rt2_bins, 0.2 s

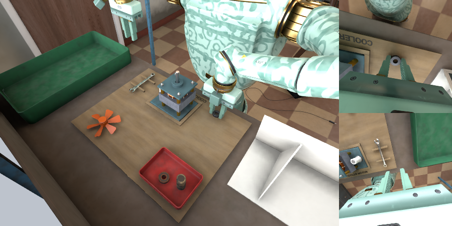R 358 -252 1010, 0 0 -100, 1 -100 0, 26. L 339 138 842, 1 1 -100, -2 100 1, 27. Base. Camera 777 320 1375, -47 -44 -76, -66 75 -3

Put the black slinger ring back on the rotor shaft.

0 128 128 128 128 128 128 194 128 129 128 128 128 128 255 128 128 128
